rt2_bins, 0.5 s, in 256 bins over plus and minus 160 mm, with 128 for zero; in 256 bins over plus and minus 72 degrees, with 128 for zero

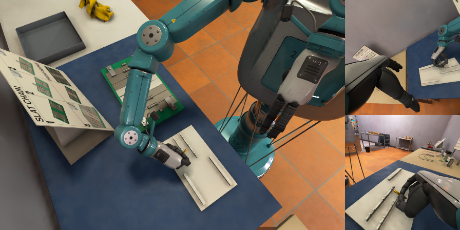R 443 -224 25, -50 23 -84, 36 93 4, 0, tips 18 38 106, 20 53 108, 7 44 64. L 341 -58 322, 0 0 -100, -100 0 0, 96, tips 15 12 123, 21 -106 124, 4 -106 125. Base. Camera 644 -133 702, -42 -26 -87, -50 87 -2

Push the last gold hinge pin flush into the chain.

0 113 107 133 127 126 127 255 128 128 128 128 128 128 128 128 128 128 128 128 128 128 128 0 128 128 128 128 128 128 128 128 128 128 128 128
